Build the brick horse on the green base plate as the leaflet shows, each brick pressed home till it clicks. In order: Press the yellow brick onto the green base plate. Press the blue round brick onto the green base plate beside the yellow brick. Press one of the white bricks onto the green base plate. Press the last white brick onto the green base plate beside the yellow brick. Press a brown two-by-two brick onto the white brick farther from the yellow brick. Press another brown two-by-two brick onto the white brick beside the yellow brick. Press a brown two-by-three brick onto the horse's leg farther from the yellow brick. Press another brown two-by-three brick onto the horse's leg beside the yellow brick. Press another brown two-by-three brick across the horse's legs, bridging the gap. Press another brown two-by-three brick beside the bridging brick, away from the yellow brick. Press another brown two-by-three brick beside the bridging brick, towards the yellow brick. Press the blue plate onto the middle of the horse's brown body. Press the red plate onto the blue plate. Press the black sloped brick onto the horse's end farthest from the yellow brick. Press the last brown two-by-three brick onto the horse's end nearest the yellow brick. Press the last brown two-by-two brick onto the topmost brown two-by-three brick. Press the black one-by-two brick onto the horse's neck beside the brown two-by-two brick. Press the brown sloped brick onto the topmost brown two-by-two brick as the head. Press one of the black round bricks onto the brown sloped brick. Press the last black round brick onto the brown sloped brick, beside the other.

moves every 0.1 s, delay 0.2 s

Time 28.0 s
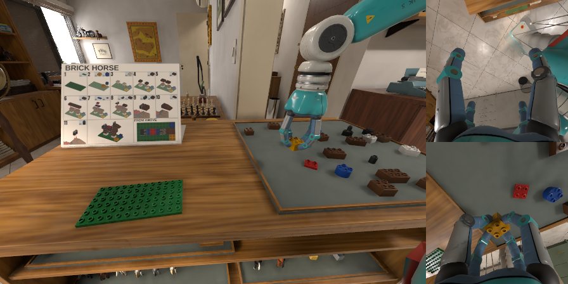C527 R551546335500600498529498404025t500481622i519500622m500519623r481500622e613455318 L401449226501600500581500559126t500573623i573500623m500427623r427500623e386428164 E465528

R448500483500503500500
R448500483500503501500e452509524
R449500482499503501500
R450500480499503500500
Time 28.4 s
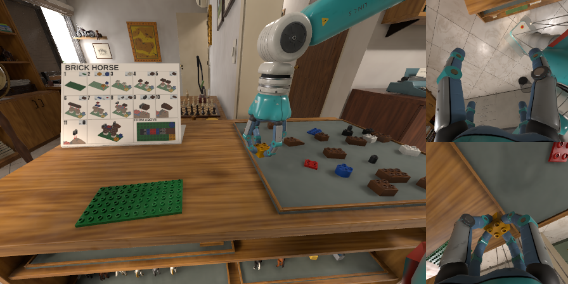C527 R525546327500600498524498403025t500481622i519500622m500519623r481500622e591461333 L401448226501600500581500559126t500573623i573500623m500427623r427500623e386428164 E465528

R450499479500503500500
R450499478
R451500477500502501500e446507504
R453503476500503500500
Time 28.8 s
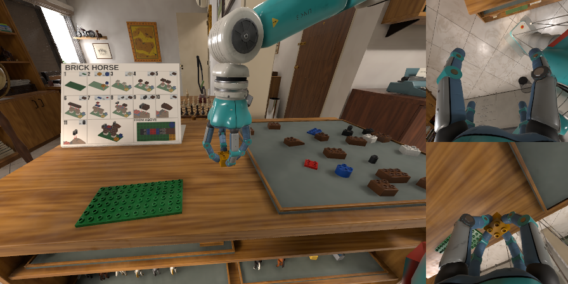C527 R503547318500600498520498402025t500481622i519500622m500519623r481500622e568465339 L401448226501600500581500559126t500573623i573500623m500427623r427500623e386428164 E465528

R456505476500502500500
R464511479500501500500
R473516484500501501500
R484518490500501501500
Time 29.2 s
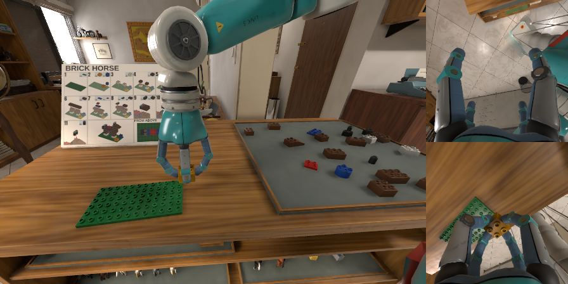C527 R485550309500600498517498402025t500481622i519500622m500519623r481500622e547470338 L401449226501600500581500559126t500573623i573500623m500427623r427500623e386429164 E465528

R493516495
R499511499
R501506499
R501502500
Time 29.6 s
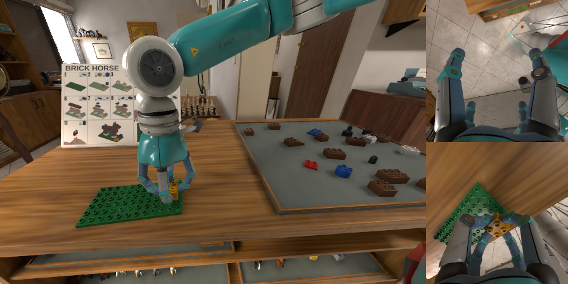C527 R480558306499600498516498401025t500481622i519500622m500519623r481500622e541476336 L401449226501600500581500559126t500573623i573500623m500427623r427500623e386429164 E465528

R500500500
hold
hold
hold
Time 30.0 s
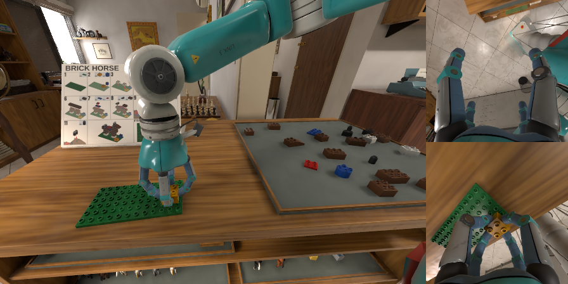C527 R480559306499600498516498401025t500481622i519500622m500519623r481500622e541476336 L401449226501600500581500559126t500573623i573500623m500427623r427500623e386429164 E465528

hold
R504502496
R506504494
R505506495
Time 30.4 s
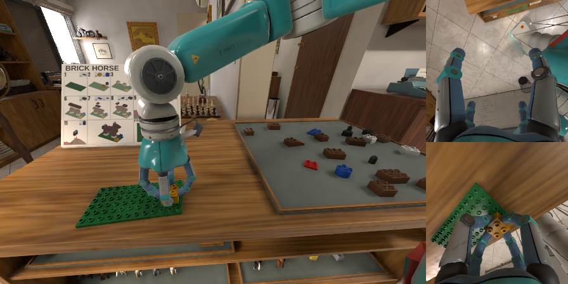C527 R481559305499600498517498401025t500481622i519500622m500519623r481500622e541477336 L401449226501600500581500559126t500573623i573500623m500427623r427500623e386429164 E465528

R502507498
R501506499
R501503499
hold
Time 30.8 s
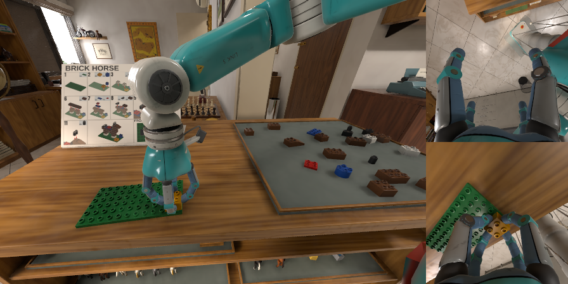C527 R482562304499600498516498401025t500481622i519500622m500519623r481500622e541479336 L401449226501600500581500559126t500573623i573500623m500427623r427500623e386429164 E465528

hold
hold
hold
hold
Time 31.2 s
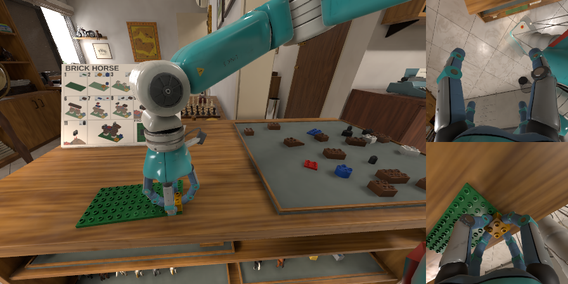C527 R482562304499600498516498401025t500481622i519500622m500519623r481500622e541479336 L401449226501600500581500559126t500573623i573500623m500427623r427500623e386429164 E465528

R500501499
R500503499
R500506499
R500509499
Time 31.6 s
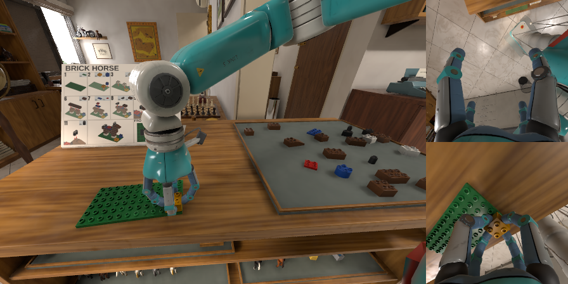C527 R482563304499600498516498401025t500481622i519500622m500519622r481500622e541479336 L401449226501600500581500559126t500573623i573500623m500427623r427500623e386429164 E465528

R500510499
R501510499
R501511499
R500510499
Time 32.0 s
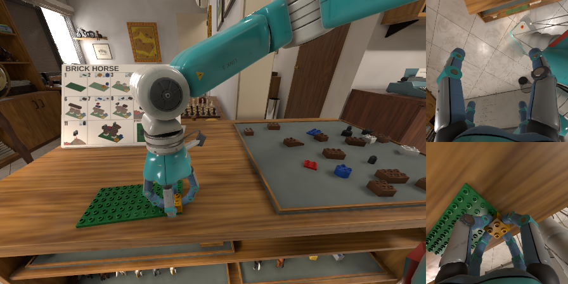C527 R481564305499600498516499401024t500481622i519500622m500519622r481500622e541480336 L401449226501600500581500559126t500573623i573500623m500427623r427500623e385429164 E465528

R501505499
R501501499
R501501499
hold
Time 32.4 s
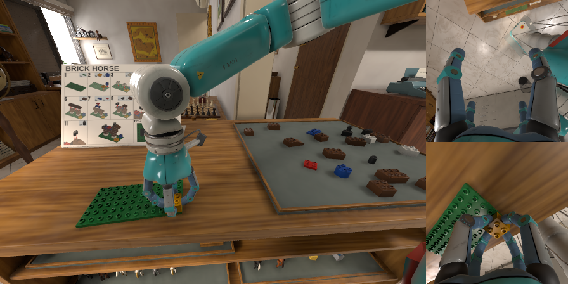C527 R482563305499600498516498401024t500481622i519500622m500519622r481500622e541480336 L401449226501600500581500559126t500573623i573500623m500427623r427500623e386429164 E465528

R501501499
hold
Rt500523486i468500479m500468478r532500478
Rt500508497i488500495m500487495r512500495
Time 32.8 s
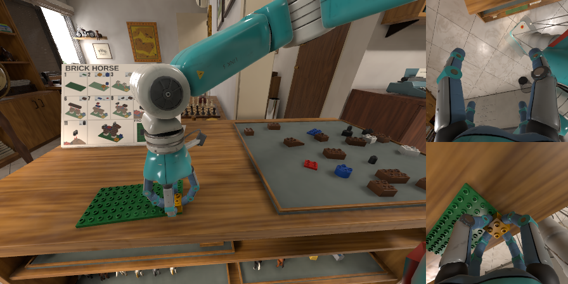C527 R482563304499600498516498401024t500481622i519500622m500519622r481500622e541480336 L401449226501600500581500559126t500573623i573500623m500427623r427500623e386429164 E465528

Rt500499500i501500500m500501500r499500500
Rt500498500i502500500m500502500r498500500
Rt500497500i503500500m500503500r498500500
Rt500496500i503500500m500503500r497500500
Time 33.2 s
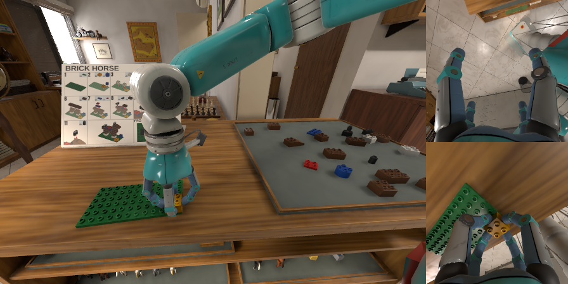C527 R482563304499600498516498401029t500479622i521500622m500521623r479500623e541480336 L401449226501600500581500559126t500573623i573500623m500427623r427500623e386429164 E465528

Rt500493500i506500500m500507500r494500500
Rt500491501m500506500r493500500
Rt500490502i504500501m500504500r492500501
Rt500491502r494500501
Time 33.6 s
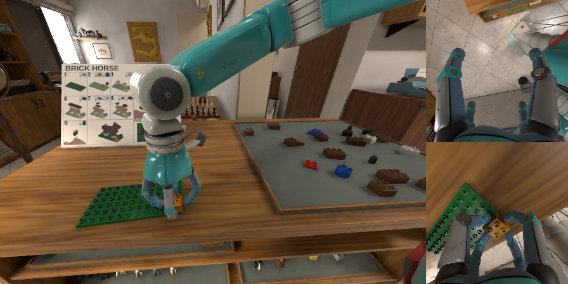C527 R482564304499600498517498401038t500475621i526500622m500526623r475500622e541480336 L401449226501600500581500559126t500573623i573500623m500427623r427500623e386429164 E465528

R500499500t500498501r494500501
R500495500t500502500i501500500e498495500
R500489500t500504500r495500502
R501480500r500500501
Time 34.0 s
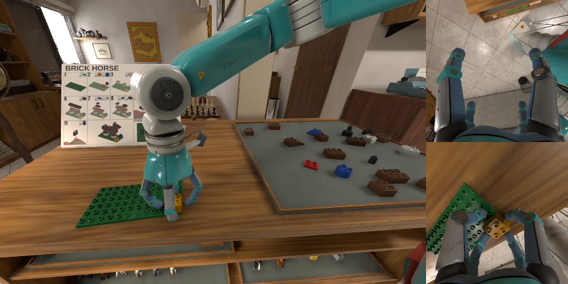C527 R482563304499600498516498401046t500469623i528500623m500528623r470500623e541479336 L401449226501600500581500559126t500573623i573500623m500427623r427500623e386428164 E465528

R504472500r503500500
R516465501
R530465503500499499500
R542473508
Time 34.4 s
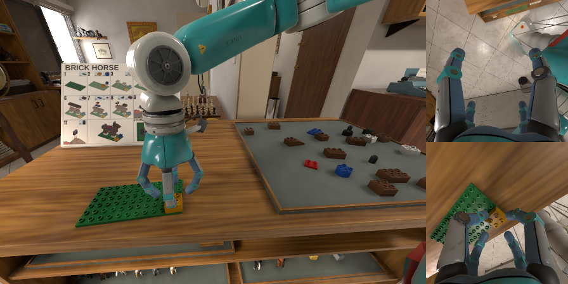C527 R483554305499600498516498401043t500472623i528500623m500528623r470500624e543474337 L401448226501600500581500559126t500573623i573500623m500427623r427500623e386428164 E465528

R548484513500499500500e551483503
R550492518500498500500e556486500
R549496522e555489495
R549498524500498500500e555490490
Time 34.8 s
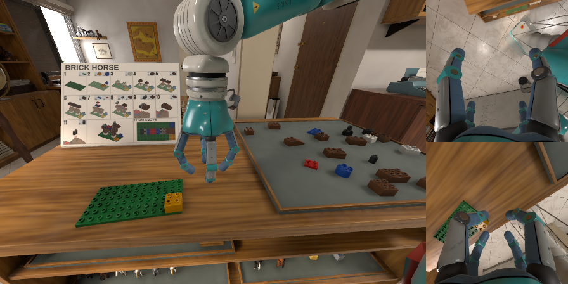C527 R504544310499600498518498402043t500472623i528500623m500528623r471500623e566464339 L401449226501600500581500559126t500573623i573500623m500427623r427500623e386428164 E465528

R548498525
R547497526500498499500
R547497526500498499500
R548497525500498500500
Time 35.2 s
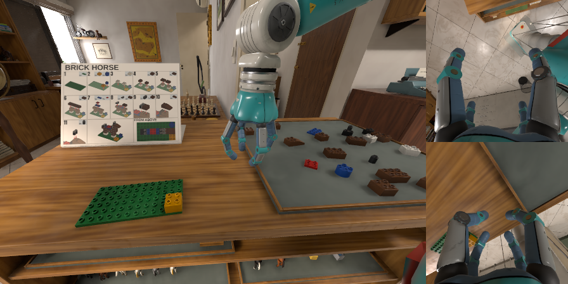C527 R525543321499600497521498402043t500472623i528500623m500528623r471500623e590459333 L401448226501600500581500559126t500573623i573500623m500427623r427500623e386428164 E465528

R549497524501498500500
R550497520
R551497516500498500500
R552498510
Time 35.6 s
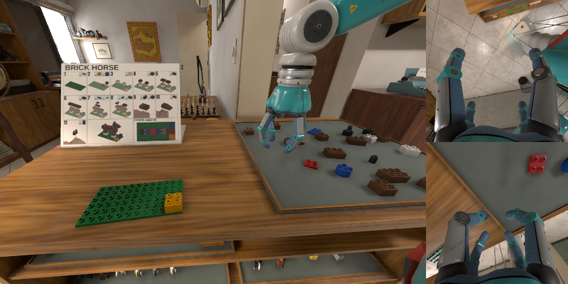C527 R543543331499600498523498403043t500472623i528500623m500528623r471500623e605457325 L401448226501600500581500559126t500573623i573500623m500427623r427500623e386428164 E465528

R554499504500499499500
R554501497501498499500
R551504491
R543508487
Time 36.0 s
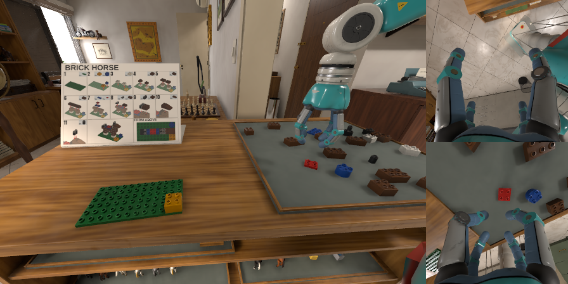C527 R569543334500600498526498403043t500472623i528500623m500528623r471500623e623451306 L401448226501600500581500559126t500573623i573500623m500427623r427500623e386428164 E465528

R534512486500499500500
R522514490
R512514495
R504510498
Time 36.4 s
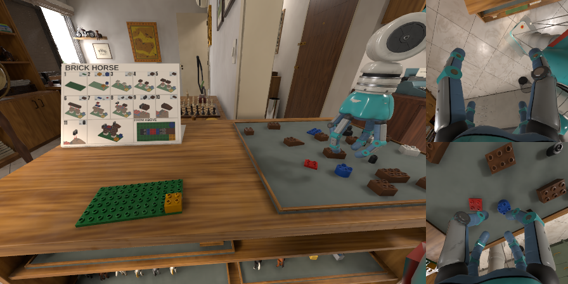C527 R583548329499600498527498404043t500472623i528500623m500528623r471500623e628448296 L401448226501600500581500559126t500573623i573500623m500427623r427500623e386428164 E465528

R501505499
hold
hold
R500499500
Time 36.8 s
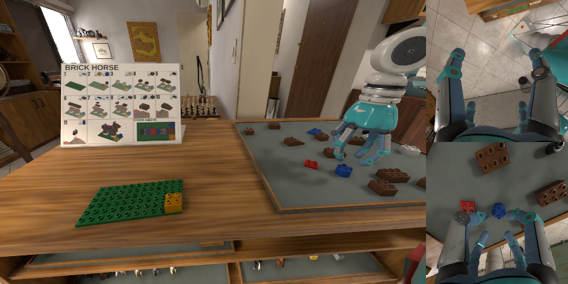C527 R585551328499600498527498404043t500472623i528500623m500528623r471500623e628448297 L401448226501600500581500559126t500573623i573500623m500427623r427500623e386428164 E465528

hold
R500501500t500501500i498500500m500499500r502500500
R503510502500499500500i499500500m500500501r501500500
R506519503
R505520503500499500500
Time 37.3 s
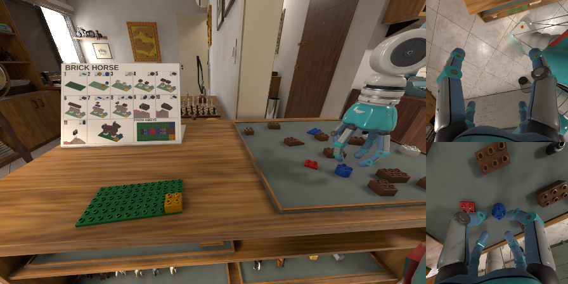C527 R585553329500600498528498404042t500472623i527500623m500527623r472500623e628449298 L401448226501600500581500559126t500573623i573500623m500427623r427500623e386428164 E465528

R501517501
R500512499m500500499
R500507500
hold
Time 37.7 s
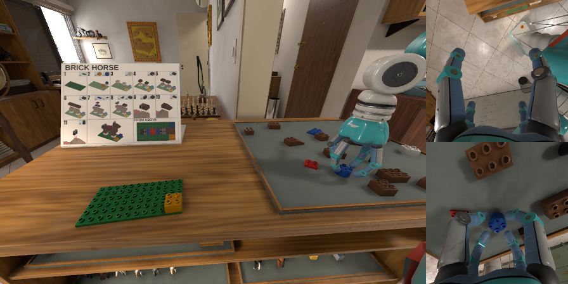C527 R586561329500600498529498404042t500473623i527500623m500528624r472500623e626452303 L401448226501600500581500559126t500573623i573500623m500427623r427500623e386428164 E465528

hold
hold
Rt500505500i495500500m500496500r505500500
hold
Rt500505500i495500500m500496500r505500500
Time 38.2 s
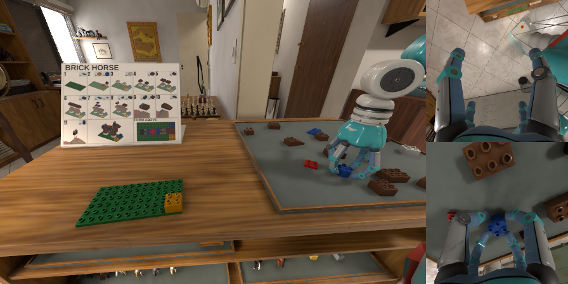C527 R586561329500600498528498404041t500473623i527500623m500527623r473500623e625452304 L401448226501600500581500559126t500573623i573500623m500427623r427500623e386428164 E465528

Rt500505500i495500500m500496500r505500500
Rt500505500i495500500m500496500r505500500
Rt500505500i495500500m500496500r505500500
Rt500501499i498500499m500499499r502500499
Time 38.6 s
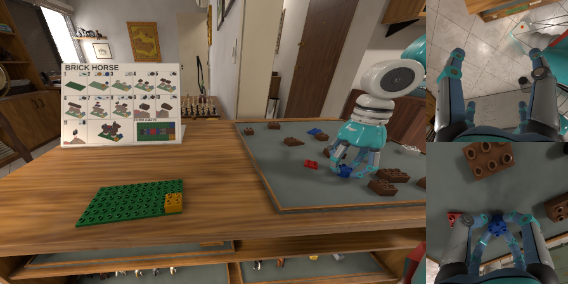C527 R586561329500600498528498404030t500480623i521500623m500523623r478500624e625452304 L401448226501600500581500559126t500573623i573500623m500427623r427500623e386428164 E465528

Rt500512494i482500491m500483492r518500491
Rt500523486i468500478m500468480r533500478
Rt500530479i460500467m500460469r540500467
R501498499i461500468
R501495499t500528480i462500469r539500468
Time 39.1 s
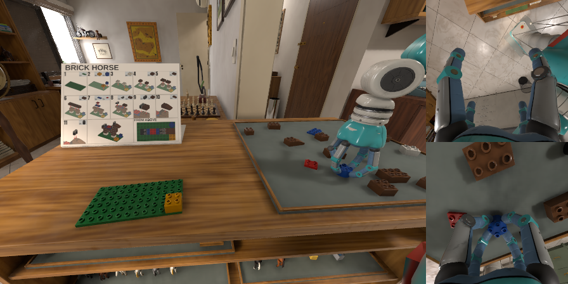C527 R586561329500600498528498404026t500482623i519500623m500521622r480500623e625452304 L401448226501600500581500559126t500573623i573500623m500427623r427500623e386428164 E465528

R500489499i462500470
R500481500t500527481
R495473502
R486467504e505497489
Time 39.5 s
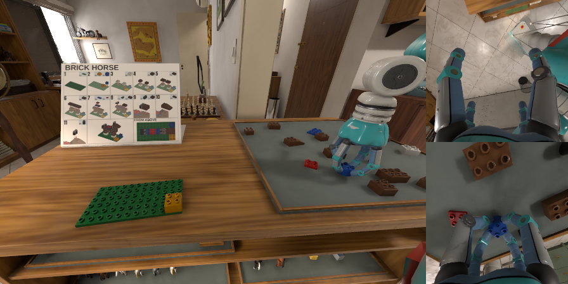C527 R586558329500600498528498404025t500483622i518500622m500521622r481500622e626450301 L401448226501600500581500559126t500573623i573500623m500427623r427500623e386428164 E465528

R474470507500501500500
R461478509
R453487508499502500500
R449493506
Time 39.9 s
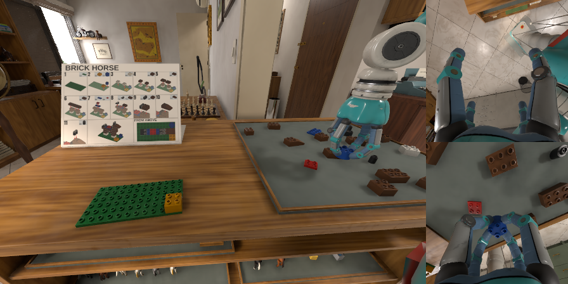C527 R578546332500600498528498404025t500483622i518500622m500521622r481500622e626450302 L401449226501600500581500559126t500573623i573500623m500427623r427500623e386428164 E465528

R448497502500501500500
R448498499500502500500
R448498497
R448498495500502501500e462507532
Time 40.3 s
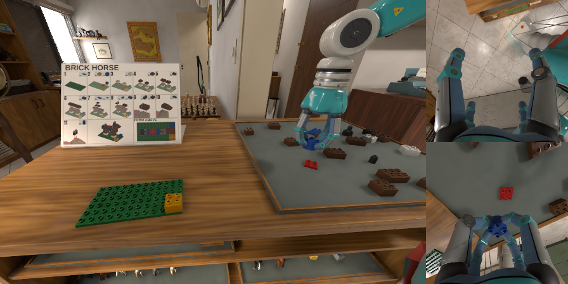C527 R559544334500600497526498403025t500483622i518500622m500521622r481500622e618453313 L401449226501600500581500559126t500573623i573500623m500427623r427500623e386428164 E465528

R449499492500502501500
R450499490
R450499489500502500500
R449498488
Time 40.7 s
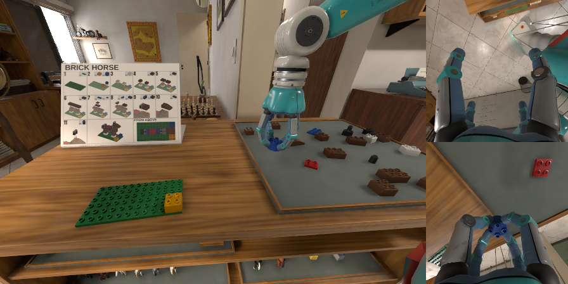C527 R534544331500600497523498403025t500483622i518500622m500521622r481500622e597458330 L401448226501600500581500559126t500573623i573500623m500427623r427500623e386428164 E465528

R450498488500502500500e451506517
R450498488e450506513
R450499488500502501500e450506509
R450500488
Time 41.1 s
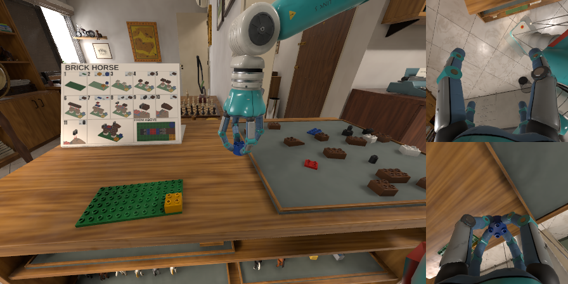C527 R512544326500600498520498402025t500483622i518500622m500521622r481500622e575462338 L401449226501600500581500559126t500573623i573500623m500427623r427500623e386429164 E465528

R451502490500501501500
R454506492500501500500
R461511494
R471516496
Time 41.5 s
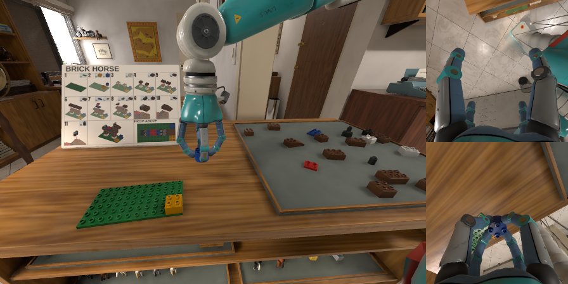C527 R490546322500600497518498402025t500483622i518500622m500521622r481500622e554467339 L401450226501600500581500559126t500573623i573500623m500427623r427500623e386429164 E465528

R483518497500501501500
R493515498
R499511499
R501505500
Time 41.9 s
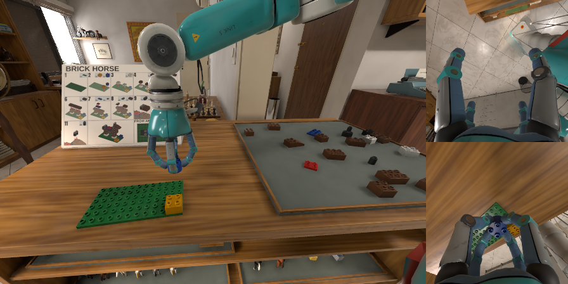C527 R479553320500600497517497402025t500483622i518500622m500521622r481500622e545473337 L401449226501600500581500559126t500573623i573500623m500427623r427500623e386429164 E465528

R501502500i463501470m499461469r539501467
Ri463501470m499461469r539501467
Ri463501471m499461470r539501468
Ri463501470m499461469r539501468
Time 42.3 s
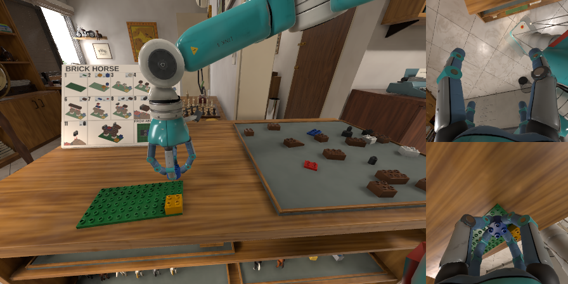C527 R479556320499600497517498401025t500483622i518500622m500521622r481500622e545474337 L401449226501600500581500559126t500573623i573500623m500427623r427500623e386429164 E465528

Ri463501470m499461469r539501468
Ri463501470m499461469r539501468
Ri463501470m499461469r539501468
Ri463501470m499461469r539501468
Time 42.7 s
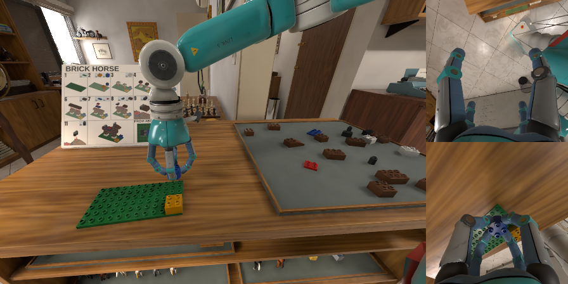C527 R479556320499600497517498402025t500483622i518500622m500521622r481500622e545474337 L401449226501600500581500559126t500573623i573500623m500427623r427500623e386429164 E465528

Ri463501471m499461470r539501468
R501502500501500500500i463502471m499461470r539501468
R501506500502500500500i463502470m499461469r539501468
R502511500i463502470m499461469r539502468
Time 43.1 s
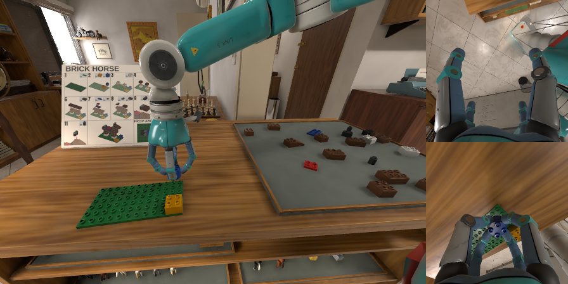C527 R479556320499600497517498402025t500483622i518500622m500521622r481500622e545474337 L401449226501600500581500559126t500573623i573500623m500427623r427500623e386429164 E465528

R501514500i463502471m499461469r539502468
R500512500t500527482i463502471m499461469r539502468
R500507499i463502471m499461469r539502468
Ri463502471m499461469r539502468
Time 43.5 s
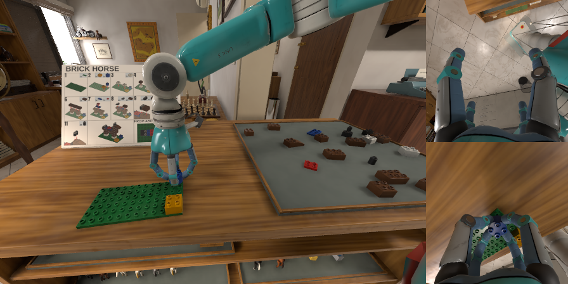C527 R479561321499600499517499401025t500483622i518500622m500521622r481500622e544476337 L401449226501600500581500559126t500573623i573500623m500427623r427500623e386429164 E465528

Ri463502471m499461469r539502468
Ri463502471m499461470r539502468
Ri463502471m499461470r539502468
Ri463502471m499461469r539502468
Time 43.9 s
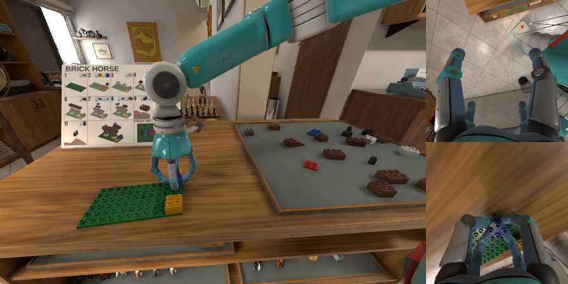C527 R479563321499600499517499401025t500483622i518500622m500521622r481500622e544478337 L401449226501600500581500559126t500573623i573500623m500427623r427500623e386429164 E465528

Ri463502471m499461469r539502468
Ri463502471m499461469r539502468
Ri463502471m499461469r539502468
Ri463502471m499461469r539502468
R500500500i463502471m499461469r539502468
R500501500i463502471m499461469r539502468
R501504500i463502471m499461469r539502468
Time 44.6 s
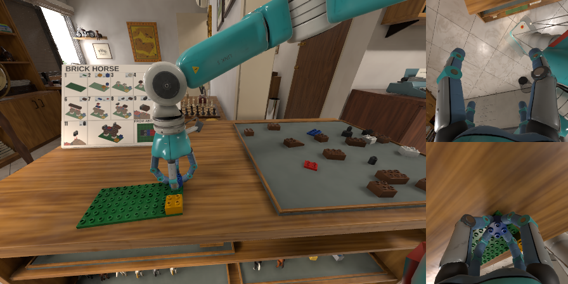C527 R479563321499600499517499401025t500483622i518500622m500521622r481500622e544478337 L401449226501600500581500559126t500573623i573500623m500427623r427500623e386429164 E465528

R501507500i463502471m499461469r539502468
R501509500i463502471m499461469r539502468e496504499
R500510500i463502471m499461469r539502468
R501510500i463502471m499461470r539502468
